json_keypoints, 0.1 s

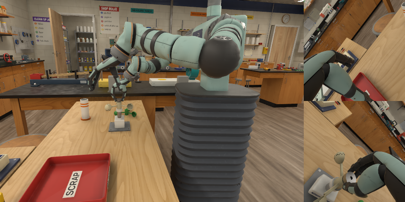R 473 63 155, 0 0 -100, 100 1 0, 18, tips 13 23 104, 20 54 106, 4 54 105. L 470 315 268, 0 0 -100, -100 0 0, 81, tips 13 10 103, 18 -89 104, 3 -90 105. Base. Camera 313 925 402, -1 -96 -28, -100 0 2
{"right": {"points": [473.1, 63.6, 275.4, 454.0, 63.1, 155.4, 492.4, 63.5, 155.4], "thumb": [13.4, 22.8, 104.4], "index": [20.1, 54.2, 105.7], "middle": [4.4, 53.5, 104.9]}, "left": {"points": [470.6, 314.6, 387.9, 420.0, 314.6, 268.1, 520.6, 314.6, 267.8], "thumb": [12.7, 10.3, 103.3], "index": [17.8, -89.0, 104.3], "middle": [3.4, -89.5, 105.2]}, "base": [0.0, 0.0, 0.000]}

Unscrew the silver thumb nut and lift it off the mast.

{"right": {"points": [472.7, 63.2, 275.8, 461.2, 61.1, 155.8, 484.3, 64.6, 155.8], "thumb": [15.5, 50.3, 93.4], "index": [17.1, 37.2, 100.2], "middle": [4.4, 40.0, 99.4]}, "left": {"points": [470.3, 314.3, 388.1, 419.7, 314.3, 268.3, 520.3, 314.3, 268.0]}, "base": [-0.1, 0.0, 0.000]}
